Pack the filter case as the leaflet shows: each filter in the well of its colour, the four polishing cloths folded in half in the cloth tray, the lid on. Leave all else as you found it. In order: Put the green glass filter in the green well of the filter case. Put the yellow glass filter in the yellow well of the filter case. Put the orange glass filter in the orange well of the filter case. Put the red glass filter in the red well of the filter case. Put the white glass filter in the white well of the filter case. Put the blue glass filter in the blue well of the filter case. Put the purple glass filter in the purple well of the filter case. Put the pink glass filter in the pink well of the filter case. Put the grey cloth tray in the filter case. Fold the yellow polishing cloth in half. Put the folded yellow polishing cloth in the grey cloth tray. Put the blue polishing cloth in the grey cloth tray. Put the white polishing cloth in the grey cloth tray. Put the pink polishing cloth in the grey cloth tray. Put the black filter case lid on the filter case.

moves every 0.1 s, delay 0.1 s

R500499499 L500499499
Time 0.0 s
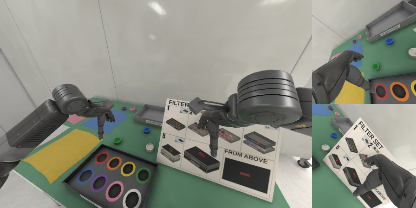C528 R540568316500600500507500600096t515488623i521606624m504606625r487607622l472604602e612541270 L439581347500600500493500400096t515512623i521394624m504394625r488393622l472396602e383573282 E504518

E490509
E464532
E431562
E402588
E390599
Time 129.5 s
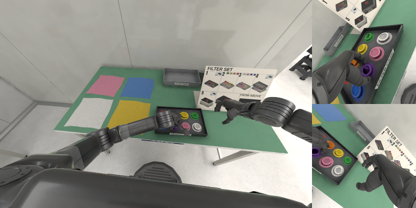C553 R580616321500600501492499600058t515510625i524583626m506583626r490540566l479539559e634558237 L525651326500600500439500421044t515483625i524424625m506423626r490460565l478461559e433618290 E506552

L499486500
L500480500
L498475501
L496468502
L493469504501503500500e497488514
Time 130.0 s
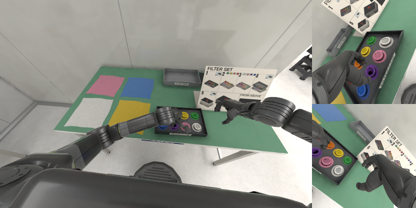C553 R580616321499600501492499600058t515510625i524583626m506583626r490540566l479539559e634558237 L525644326500600500439500421044t515483625i524424625m506423626r490460566l478461559e434616293 E506552

L491476505502509501500
R497499500 L488485507502514501500
R495499501 L486488508503516501500
R491499502500501500500 L484489509503516501500
R488499503500503500500 L483489510503516501500
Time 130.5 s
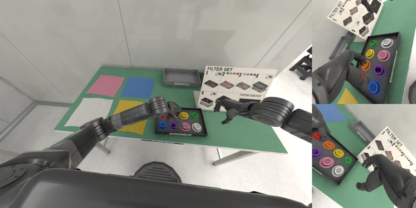C553 R579616321499600501493499600058t515510625i524583626m506583626r490540566l479539559e634559237 L520632329499600504425502434044t515483625i524424625m506423626r490460566l478461559e429610298 E506552

R485499504500503500500 L484490510503516501500
R483499505499503499500 L483490510503517501500
R483499505500503499500 L483490510503517502500
R482499505500504500500 L483490511503516502500
R483499504500504500500e495507519 L484490510503516501500
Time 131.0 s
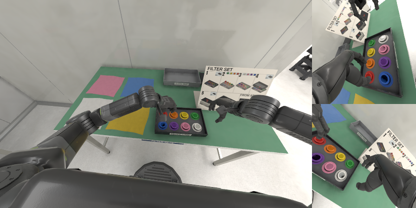C553 R572616323500600500498500600058t515510625i524583626m506583626r490540566l479539559e632563245 L512628334498599510409502458044t515483625i524424625m506423626r490460566l478461559e418603302 E506552

R483499504500503500500e493506521 L483490509503516501500
R483499504500503499500e493507521 L483489509503516501500
R482499504500503500500e492508521 L483489510503516501500
R482499504500503500500 L483489510503516501500
R483499505500503500500 L483490509503516501500
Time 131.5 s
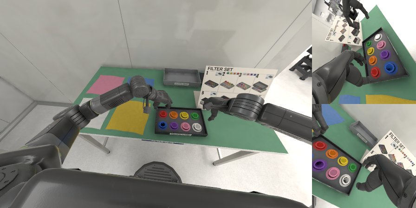C553 R564616326500600500504500600058t515510625i524583626m506583626r490540566l479539559e629566255 L504623340500599516401502485044t515483625i524424625m506423626r490460566l478461559e411595304 E506552

R483498505500503500500 L485490508503515501500
R484498504500503500500 L486492508503513501500
R486498503500503499500 L489493506502510501500
R490499502 L492495503501507501500
R494499501500501500500 L495496501501504501500
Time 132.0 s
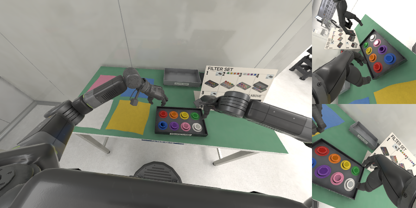C553 R557616328500600500509500600058t515510625i524583626m506583626r490540566l479539559e625570264 L498619344502598520400501508044t515483625i524424625m506423626r490460566l478461559e406590305 E506552

L498498500
R499499499
hold
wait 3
R500499498 L499500498
hold
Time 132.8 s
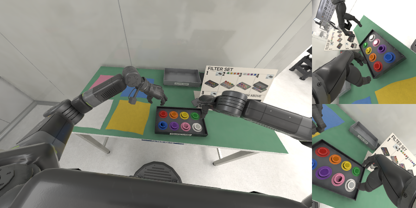C553 R556616328500600500509500600058t515510625i524583626m506583626r490540566l479539559e624571266 L497618344502598521400500510044t515483625i524424625m506423626r490460566l478461559e406589306 E506552

hold
L500499499
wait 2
Lt500501500i500498500
Lt500507501i499491502m500496501r500501505l501501501
Lt500517501i498484502m499486501r499499525l501503515
Lt500524499i498477499m498477500r497473550l499491538
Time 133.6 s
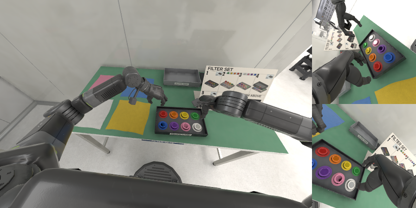C553 R556616328500600500509500600058t515510625i524583626m506583626r490540566l479539559e624571266 L497619344502598521400500510049t515485625i524420626m506422626r490460567l479461559e406590305 E506552

Lt500521497i498481497m498477499r496446548l495458546
Li499488497r498438525l492435525
Lm499493499r500466505l492448502
Lr501484498l498475492
Lm500499500r500493499l501493496
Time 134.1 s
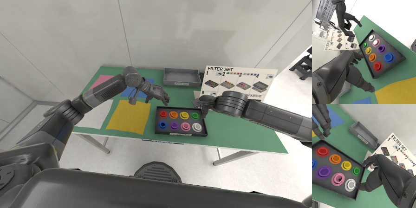C553 R556616328500600500509500600058t515510625i524583626m506583626r490540566l479539559e624571266 L497619344502598521400500510096t515511623i521394624m504395626r487400623l471403606e406590306 E506552

Ri500502500 Lr500494499
Rt500495500i500507500m500504500r500499505l500500501
Rt500487500i499514500m499511500r499502527l501498514
Rt500481499i498519499m498518500r496528550l499510538
Rt500483498i498512499m498518500r497555548l494542546
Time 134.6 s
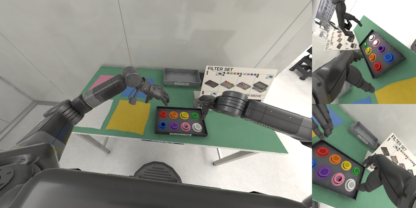C553 R556616328500600500509500600070t515504625i523591626m506588626r490538576l479537564e624571266 L497619344502598521400500510096t515512623i521394624m504394626r487393621l473398604e406590306 E506552

Ri498507498r498562524l492562527
Rr501533505l495549504
Ri500503499r501517498l499525493
Rl500510495
Ll499498499
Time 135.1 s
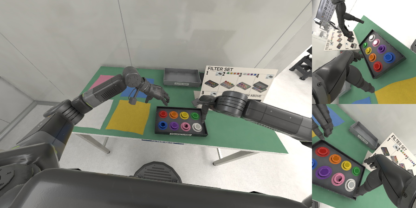C553 R556616328500600500509500600096t515488623i521603625m504606626r488602623l472600605e624571266 L497619344502598521400500510096t515512623i521394624m504394626r487393621l473398603e406590306 E506552

hold
B503501500
B511504500
B522507500
B533510500
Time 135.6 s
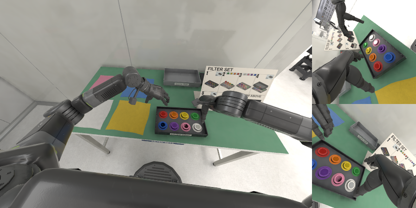C552 R556616328500600500509500600096t515487623i521606624m504606626r488607622l472604603e623571267 L497618344502598521400500510096t515512623i521394624m504394626r487393621l472396602e406590307 E506552

B543514500
L499501504 B551517501
B556518501
B559519501
B560519500
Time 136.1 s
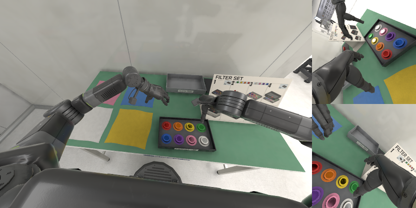C553 R556616328500600500509500600096t515487623i521606624m504606626r488607622l472604603e624571266 L497618344502598521400500510096t515512623i521394624m504394626r487393621l472396602e406590306 E506552

B559519500
B555517500
B549516500
B541513500
B531510500
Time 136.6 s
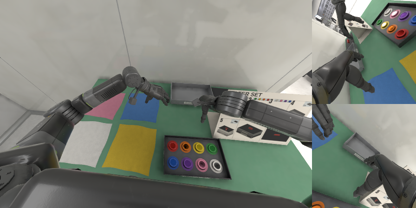C553 R556616327500600500509500600096t515487623i521606624m504606626r488607622l472604603e624571265 L497619343502598520400500510096t515512623i521394624m504394626r487393621l472396602e406590304 E506552

B520506500
hold
hold
hold
R501500502t500510501i500495501m500495499r500495499l500496502 L503500502t500489502i500505502m500506500r500506500l500504502 B501500500
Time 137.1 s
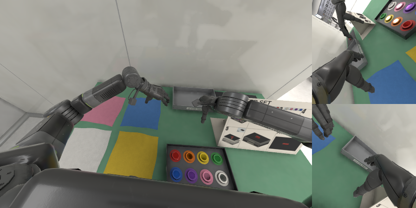C553 R556616327500600500509500600096t515487623i521606624m504606626r488607622l472604603e624571264 L497618343502598521400500510096t515512623i521394624m504394626r487393621l472396602e406590304 E506552

R500503509t500516501i500489501m500489499r500489499l500491504 L506503509t500484502i500511502m500511500r500512500l501508504
R501506515t500515501i500488501m500488500r500489500l500490505 L511506515t500485501i500512501m500511500r500512500
R501508517t500513500i500488500m500487500r500488500l500490503 L515506517t500489500i500510500m500511500r500512500l500505503
R503508517t500514500i500489500m500488500r500488500l500488501 L518506516t500490500i500508499m500512500r500512500l500506503
R503508517t500513500i500489500m500488500r500488500l500488500 L519505516t500488500i500510500m500512500r500512500l500509503
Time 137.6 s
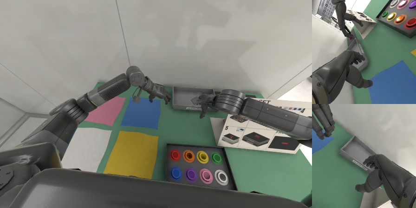C553 R557618331500600500510500600075t515503624i521593626m504594625r488595622l472592608e623572267 L501620347502598520400500510075t515496625i521407626m504405626r487406622l473403606e411590307 E506552

R503508518t500512500i500489500m500488500r500488500l500488500 L519506517t500488500i500510500m500512500r500512500l500511502
R502509519t500509500i500489500m500488500r500488500l500494500 L519506518t500490500i500511500m500512500r500512500l500511501
R502509520t500498500i500499500m500499500r500494500l500499500 L519507518t500493500i500511500m500511500r500505500l500511500
R503509520t501503500i500497500m500499500r500494500l500498500 L518506518t500498500i500505500m500506500r500505500l500510500
R503508519501501500500t501500500i500496500m500498500r500498500 L518506518t500501500i500502500m500501500l500503500
